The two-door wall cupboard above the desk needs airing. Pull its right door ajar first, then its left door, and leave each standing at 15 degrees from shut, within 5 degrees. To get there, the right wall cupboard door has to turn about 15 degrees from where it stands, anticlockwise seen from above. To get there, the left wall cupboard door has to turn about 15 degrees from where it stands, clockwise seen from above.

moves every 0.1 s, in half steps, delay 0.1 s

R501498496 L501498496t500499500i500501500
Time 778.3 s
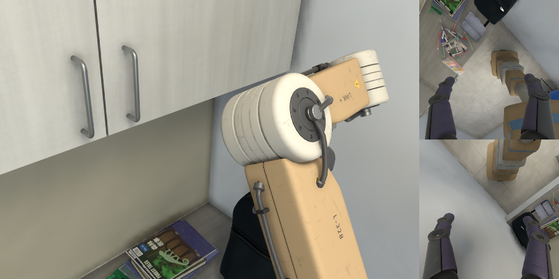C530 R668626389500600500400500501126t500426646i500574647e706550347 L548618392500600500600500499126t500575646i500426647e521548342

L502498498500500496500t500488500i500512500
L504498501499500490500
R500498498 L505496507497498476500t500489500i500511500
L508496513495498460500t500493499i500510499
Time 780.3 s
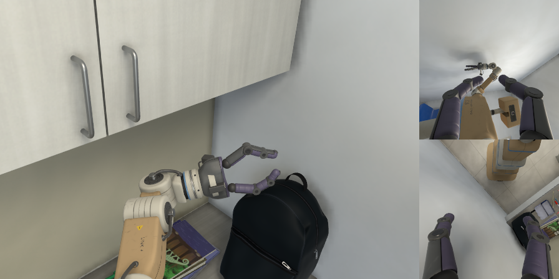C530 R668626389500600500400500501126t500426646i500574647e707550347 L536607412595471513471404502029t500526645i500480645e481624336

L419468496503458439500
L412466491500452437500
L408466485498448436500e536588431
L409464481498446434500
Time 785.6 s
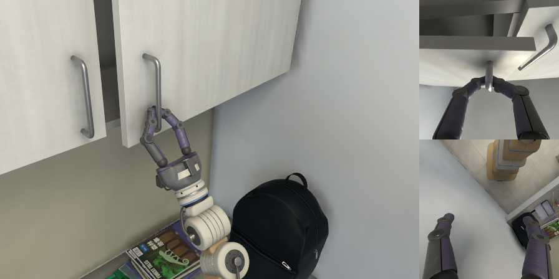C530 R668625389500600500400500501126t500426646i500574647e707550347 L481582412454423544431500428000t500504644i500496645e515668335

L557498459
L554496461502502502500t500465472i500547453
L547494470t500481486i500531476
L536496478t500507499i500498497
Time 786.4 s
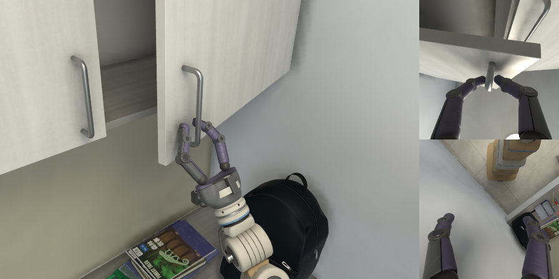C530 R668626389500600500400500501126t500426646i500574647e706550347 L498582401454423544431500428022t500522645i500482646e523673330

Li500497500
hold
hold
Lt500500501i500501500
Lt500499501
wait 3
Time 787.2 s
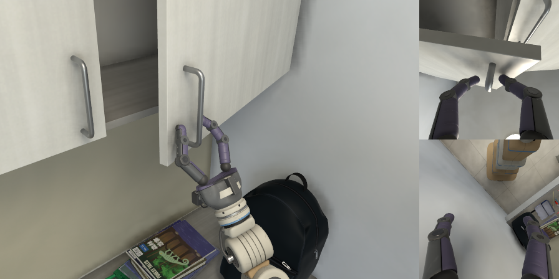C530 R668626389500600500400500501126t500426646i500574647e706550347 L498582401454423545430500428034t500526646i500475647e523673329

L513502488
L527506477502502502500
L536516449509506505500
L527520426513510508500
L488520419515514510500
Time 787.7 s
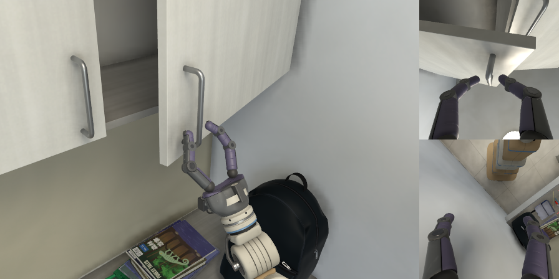C530 R668626389500600500400500501126t500426646i500574647e706550347 L502584396456422544429500430034t500526646i500475647e525675324

L444516422518518512500
L408508443511518509500e414458410
L393502463505518505500
L387496484496516500500
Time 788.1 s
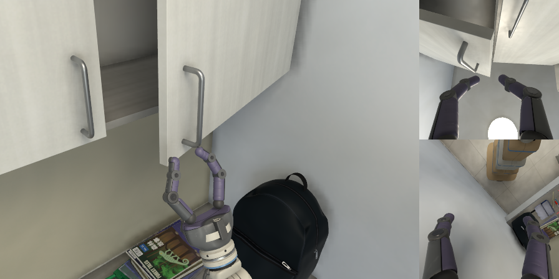C530 R668626389500600500400500501126t500426646i500574647e706550348 L494588382467415541421501438034t500526646i500475647e513672304

L389492501491512495500
L394488525489510493500
L401486546487508492500
L415484565487504492500
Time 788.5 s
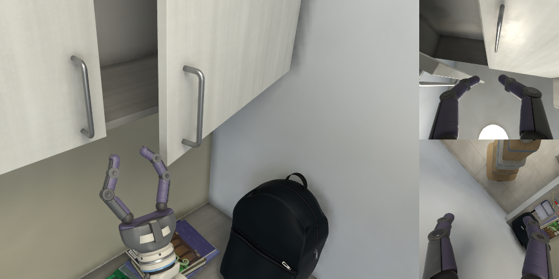C530 R668626389500600500400500501126t500426646i500574647e706550348 L471587383471417548415499447034t500526646i500475647e500662297

L431480575489502489500t500494500i500505500
L448480573
L461480563t500494500i500505500
L477486543498498498500t500494500i500505500
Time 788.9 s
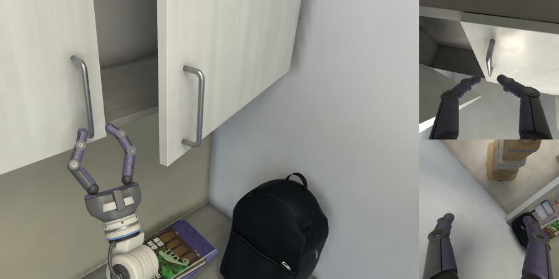C530 R667626389500600500400500501126t500426646i500574647e706550348 L455584397469422554414500449027t500522646i500478647e492656308

L487488524t500494500i500505500
L495492509t500494500i500505500
L500494502498500498500t500494500i500505500
Lt500494500i500505500
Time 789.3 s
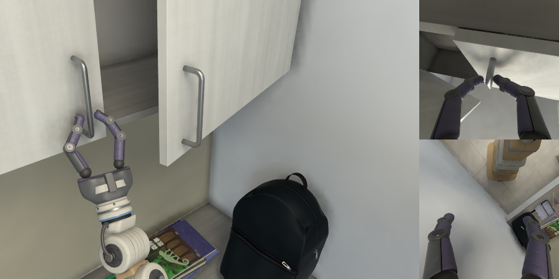C530 R668626389500600500400500501126t500426646i500574647e707550347 L451582404468422554414500449015t500515646i500483647e491654314

Lt500494500i500505500
Lt500494500i500505500
Li500505500
Lt500500499i500505500
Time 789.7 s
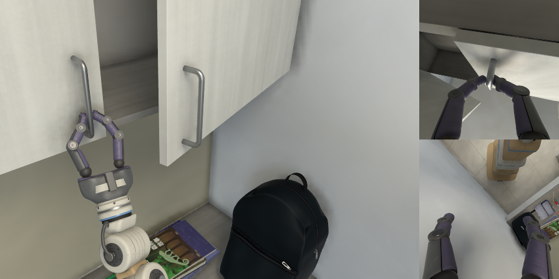C530 R668626389500600500400500501126t500426646i500574647e706550348 L451582404467423555414500449003t500508647i500488647e490653314

Li500505500
Lt500497499i500502499
Lt500486494i500516491
Lt500471483i500534475
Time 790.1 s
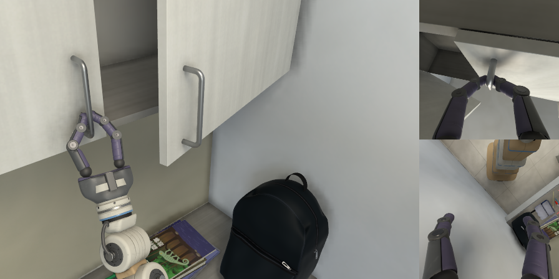C530 R668626389500600500400500501126t500426646i500574647e707550348 L451582404467423555414500449000t500508646i500493647e490653314

L505496495t500461470i500547455
Lt500460466i500549450
hold
hold
L513496490
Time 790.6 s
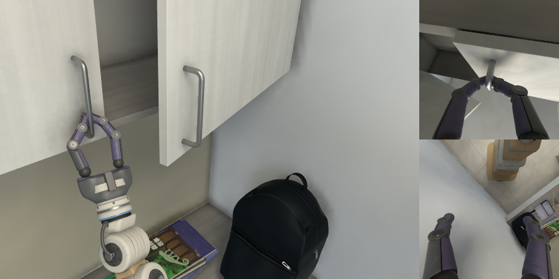C530 R667626389500600500400500501126t500426646i500574647e707550347 L451582404467423555414500449000t500504645i500495645e490653314

L520496481
L530496468
L543496452502498502500
L551496439
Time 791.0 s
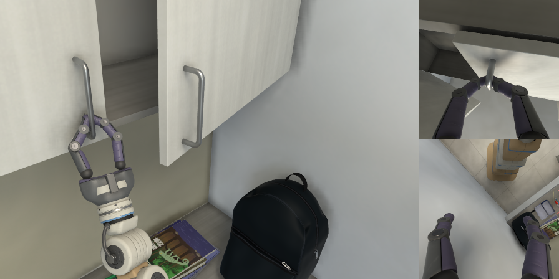C530 R667626390500600500400500501126t500426646i500574647e707550347 L453582402467423555414500449000t500504645i500495644e491654312

L551496435500502500500i500548451e509508442
L547498436500506500500e508502437
L541498437500508500500
L537496437502508502500
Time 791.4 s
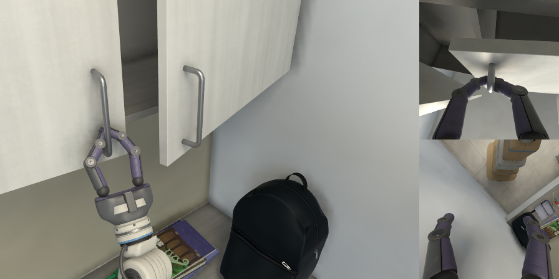C530 R668626389500600500400500501126t500426646i500574647e707550347 L463582390467424556414500450000t500504645i500495645e493656299

L535496441502508502500t500462468i500548452
L530496452502506502500t500473479i500538469
L523496461502506502500t500500495i500508493
L517496472t500521501i500482502
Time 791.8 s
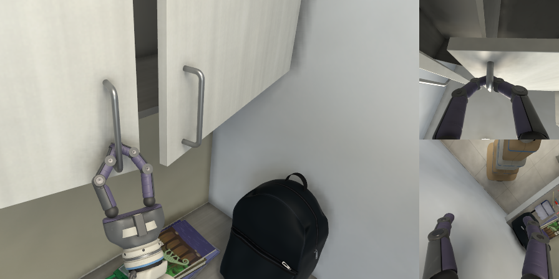C530 R667626389500600500400500501126t500426646i500574647e706550348 L469582379471423557411500454000t500504645i500495645e497656287

L510496483500502500500t500522502i500477503
L505496489t500518502i500478504
Lt500510501
Lt500502500i500496500
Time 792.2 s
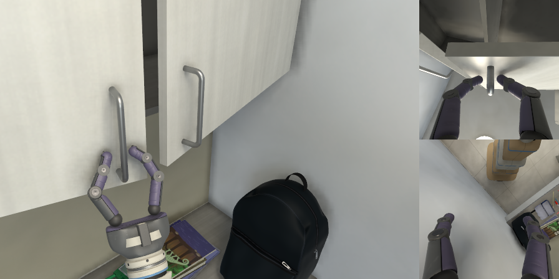C530 R668626389500600500400500501126t500426646i500574647e706550348 L471582375472423557410500456031t500525646i500478646e499656283

hold
L505498495t500499500
L510502485t500499500i500501500
L518508468502502502500t500506500i500494500
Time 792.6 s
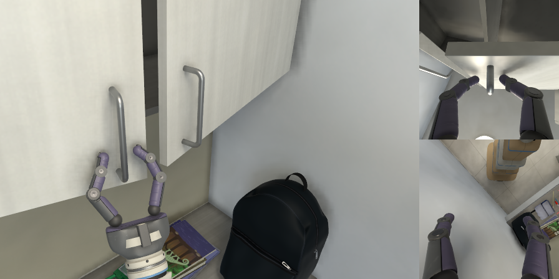C530 R668626389500600500400500501126t500426646i500574647e706550348 L472583375472423557410500456037t500527646i500474647e499656283

L529516440505502505500t500518500i500482500
L538522417507504509500t500529500i500470500
L541524406510504515500t500536500i500463500e565492422
L537524411510506517500t500529500i500467499e562490432
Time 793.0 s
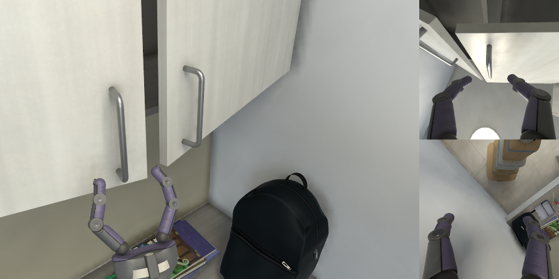C530 R668626389500600500400500501126t500426646i500574647e706550348 L477587362476421556410498457078t500549647i500454647e507657273

L530518432510506515500e547494456
L519510457507504509500t500509499i500490499
L510502481505502505500
hold
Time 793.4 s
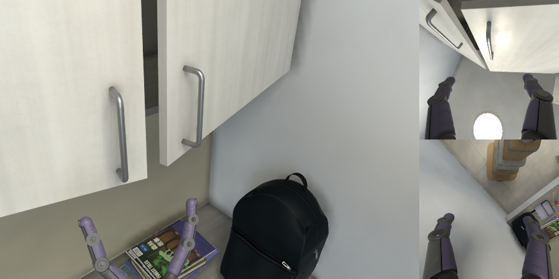C530 R668626389500600500400500501126t500426646i500574647e706550348 L482590350484416552409493460126t500573646i500426646e517655262

hold
hold
hold
L503498496
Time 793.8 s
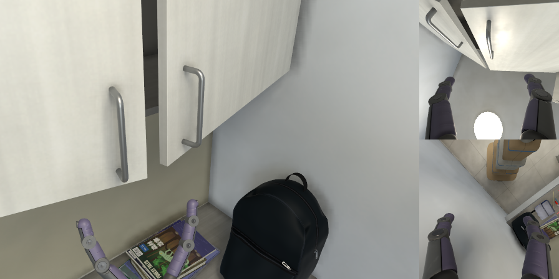C530 R667626389500600500400500501126t500426646i500574647e706550348 L482590350485416551409492460126t500575646i500426646e517655262

hold
hold
hold
hold
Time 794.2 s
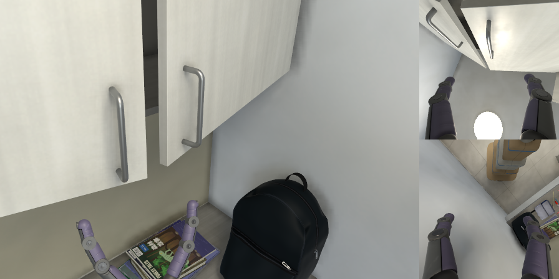C530 R668626389500600500400500501126t500426646i500574647e706550348 L482590350485416551409492460126t500575646i500426647e518655262

hold
hold
hold
hold
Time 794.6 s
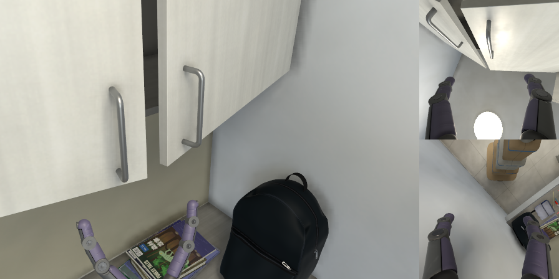C530 R668626389500600500400500501126t500426646i500574647e706550348 L482590350485416551409492460126t500575646i500426647e517655262

done
